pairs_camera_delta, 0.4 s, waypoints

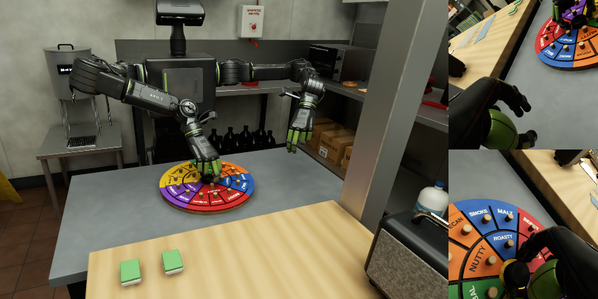R -53 87 935, -4 91 41, 65 34 -68, 45, tips 15 16 124, 23 76 125, 6 76 125, -10 40 66, -21 39 59. L 244 -8 1002, -5 92 39, 43 -33 84, 28, tips 15 -26 124, 23 -68 125, 6 -68 125, -10 -40 66, -21 -39 59. Base. Camera 522, 3 -90 -43

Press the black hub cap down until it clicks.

R: position x=-1 y=+3 z=+1 rotation rx=+0.0 ry=+0.0 rz=+0.1 grip=-5 thumb thumb_x=+0 thumb_y=+5 thumb_z=+0 index index_x=+0 index_y=-5 index_z=+0 middle middle_x=+0 middle_y=-5 middle_z=+0 little little_x=+0 little_y=+0 little_z=+0 | L: position x=+0 y=+0 z=+0 grip=+1 thumb thumb_x=+0 thumb_y=+0 thumb_z=+0 middle middle_x=+0 middle_y=+0 middle_z=+0 ring ring_x=+0 ring_y=+0 ring_z=+0 little little_x=+0 little_y=+0 little_z=+0 | base forward=+0 left=+0 turn_left=+0.0
